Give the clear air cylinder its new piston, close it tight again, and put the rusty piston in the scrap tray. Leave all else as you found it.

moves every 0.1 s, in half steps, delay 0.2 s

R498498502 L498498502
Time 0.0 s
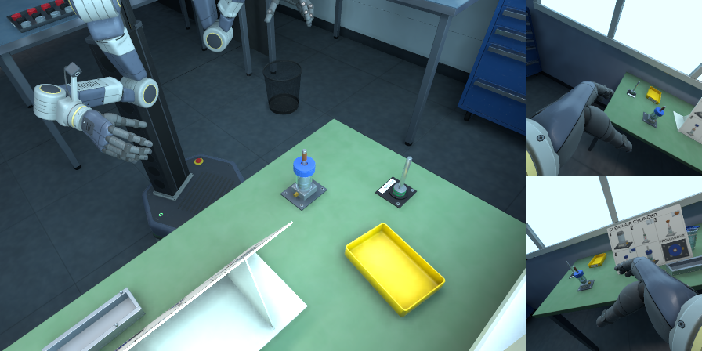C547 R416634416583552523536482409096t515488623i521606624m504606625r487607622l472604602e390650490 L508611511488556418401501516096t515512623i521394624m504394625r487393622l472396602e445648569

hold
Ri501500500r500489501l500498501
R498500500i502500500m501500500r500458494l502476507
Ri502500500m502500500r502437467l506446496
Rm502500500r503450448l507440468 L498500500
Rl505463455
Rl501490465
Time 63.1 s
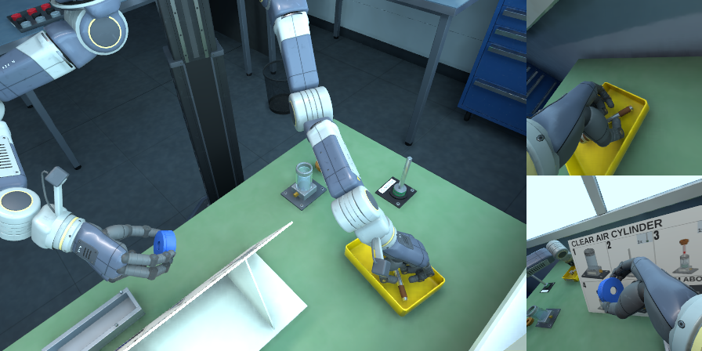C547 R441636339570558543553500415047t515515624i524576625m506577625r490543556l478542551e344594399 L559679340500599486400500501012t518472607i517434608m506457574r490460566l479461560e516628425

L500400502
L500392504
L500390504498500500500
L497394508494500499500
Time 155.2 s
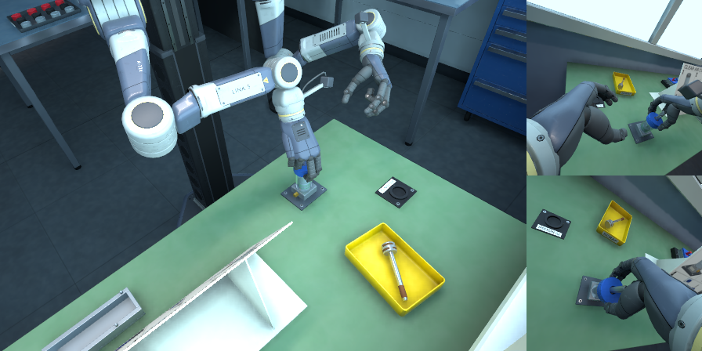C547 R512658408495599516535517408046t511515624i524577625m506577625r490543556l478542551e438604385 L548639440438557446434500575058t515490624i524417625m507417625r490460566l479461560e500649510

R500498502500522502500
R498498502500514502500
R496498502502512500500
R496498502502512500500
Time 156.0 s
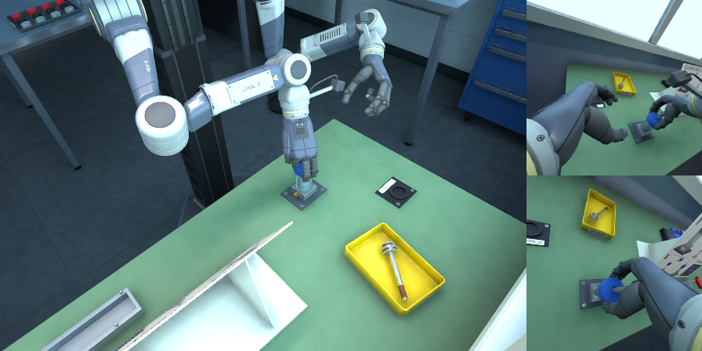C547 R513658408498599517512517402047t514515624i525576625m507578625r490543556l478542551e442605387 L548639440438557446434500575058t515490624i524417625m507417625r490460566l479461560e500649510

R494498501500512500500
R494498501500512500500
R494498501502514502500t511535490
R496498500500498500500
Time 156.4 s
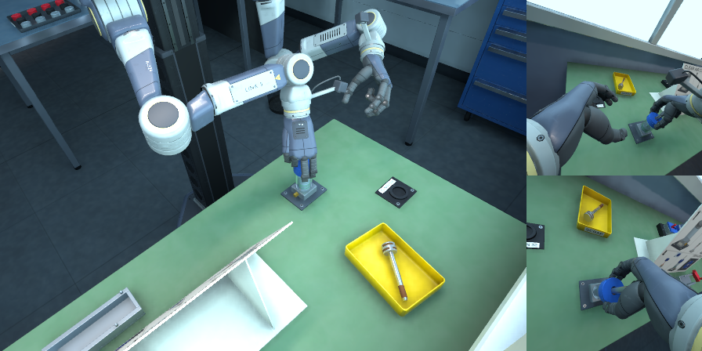C547 R513658408500599517506517402047t514515624i525576625m507578625r490543556l478542551e443606388 L548639440438557446434500575058t515490624i524417625m507417625r490460566l479461560e500649510

hold
hold
hold
hold
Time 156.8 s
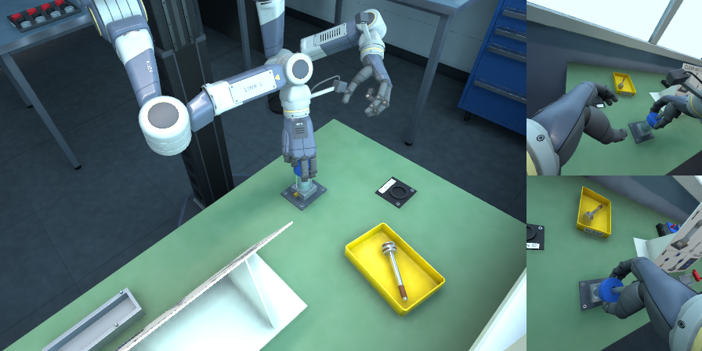C547 R513658408500599517508517402047t516515624i525576625m506578625r490543556l478542551e442606388 L548639440438557446434500575058t515490624i524417625m507417625r490460566l479461560e500649510

Rt507527494i497487498m499486497
Rt503509499i499496499m500495499
Rt500499500i500501500m500501500
Rt500498500i500502500m500502500
Rt501497500i500503500m500503500
Rt501497500i500504500m500504500
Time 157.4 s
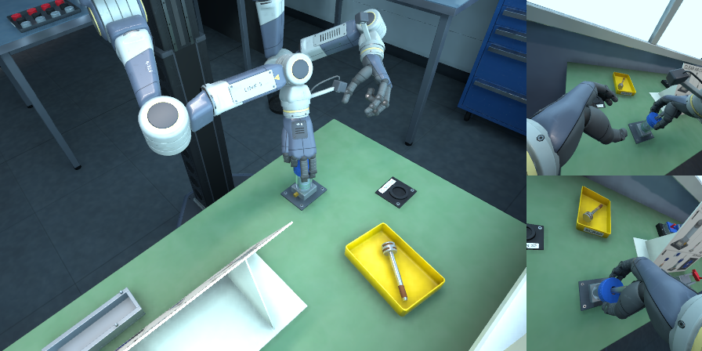C547 R512658408500599517507517402051t515513624i525578625m506580625r490543556l478542551e442606388 L548639440438557446434500575058t515490624i524417625m507417625r490460566l479461560e500649510

Rt500489499i499512500m500511500r500498504l501498502
Rt500490500r500499503l500499503
Rt499494500i499507500m500506500r500498507l501498506
Rm500501500r500500504
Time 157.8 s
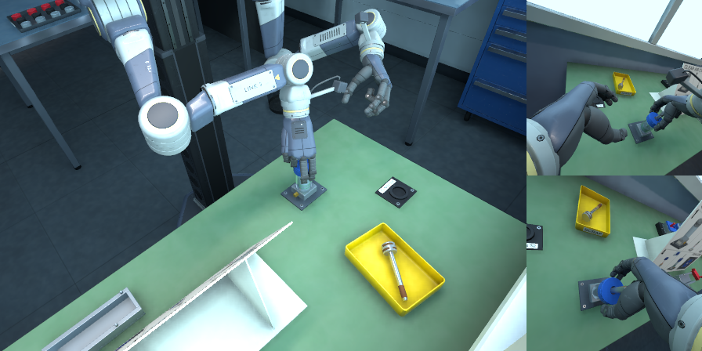C547 R512658408500599517506517402070t515504624i524589626m506589625r490542559l478540553e442606388 L548639440438557446434500575058t515490624i524417625m507417625r490460566l479461560e500649510

Rt500501500r500500504l500500503
Rt500501500r500500502l500500502
Rr500500502l500500502
hold
R498496502r500499501
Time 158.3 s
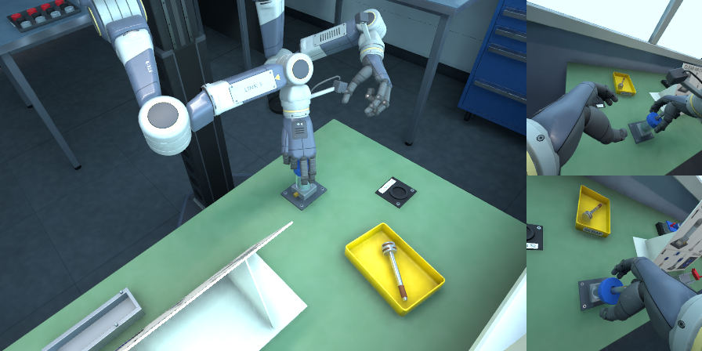C547 R512658408500599517506517402073t515503624i524591625m506590625r490541565l478539559e442606388 L548639440438557446434500575058t515490624i524417625m507417625r490460566l479461560e500649510

R498484502r500499501
R498470500
R498446500
R498424500e513448485
R494412501500496500500e509412473
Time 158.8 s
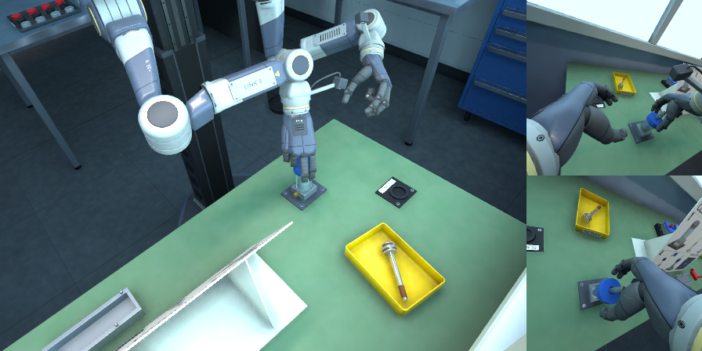C547 R512654408500599517506517402073t515503624i524591625m506590625r490540566l478539559e443603387 L548639440438557446434500575058t515490624i524417625m507417625r490460566l479461560e500649510

R486414497500488500500e495396468
R469436489500472500500e462414466
R452462483500456500500e426450463
R442480480502446500500e404482467
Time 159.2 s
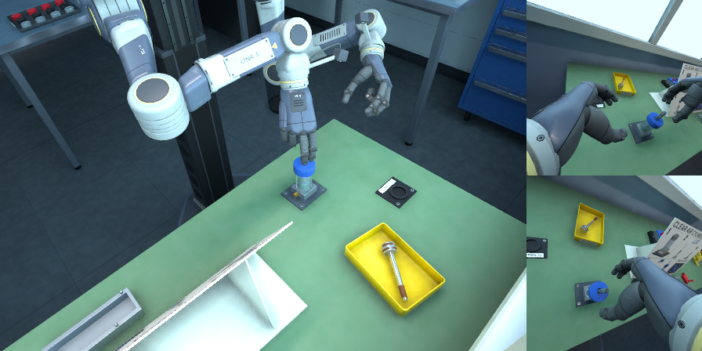C547 R510635407499599516513516402073t515503624i524591625m506590625r490540566l478539559e441584381 L548639440438557446434500575058t515490624i524417625m507417625r490460566l479461560e500649510

R440488478502444500500e399494476
R446492481500450500500e404500483
R458492486500462500500e423498492
R477496494500478500500
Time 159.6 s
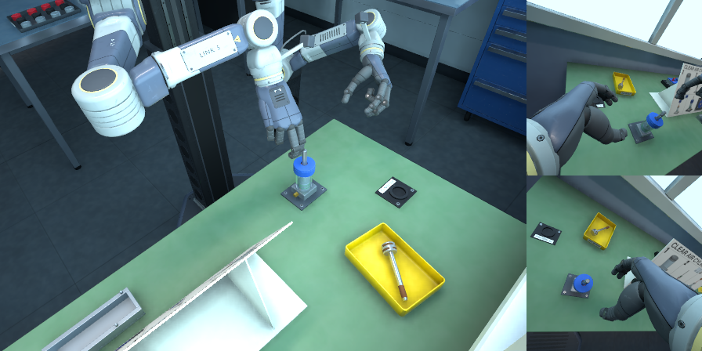C547 R498631403493599515550517415073t515503624i524591625m506590625r490540566l478539559e419581375 L548639440438557446434500575058t515490624i524417625m507417625r490460566l479461560e500649510

hold
hold
R500498500
hold
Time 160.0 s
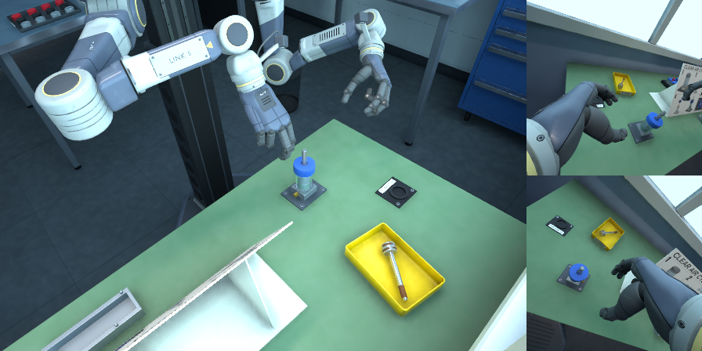C547 R494631401491599514562517423073t515503624i524591625m506590625r490540566l478539559e414581375 L548639440438557446434500575058t515490624i524417625m507417625r490460566l479461560e500649510

hold
hold
hold
hold
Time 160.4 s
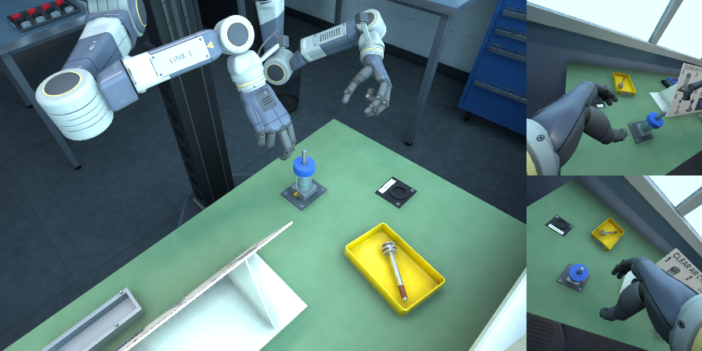C547 R494631401491599514561517423073t515503624i524591625m506590625r490540566l478539559e414581375 L548639440438557446434500575058t515490624i524417625m507417625r490460566l479461560e500649510

hold
R498500502
hold
hold
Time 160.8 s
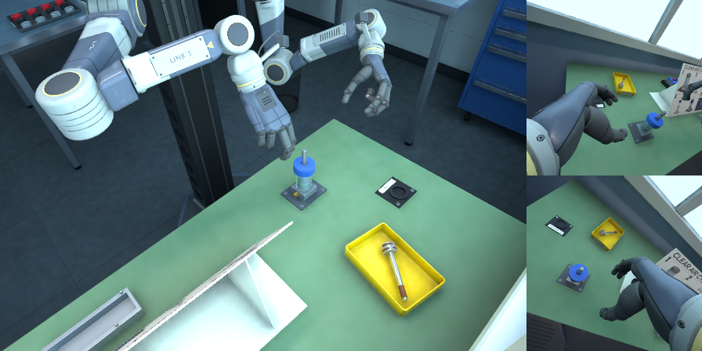C547 R494631401491599514561517423073t515503624i524591625m506590625r490540566l478539559e414581375 L548639440438557446434500575058t515490624i524417625m507417625r490460566l479461560e500649510

done
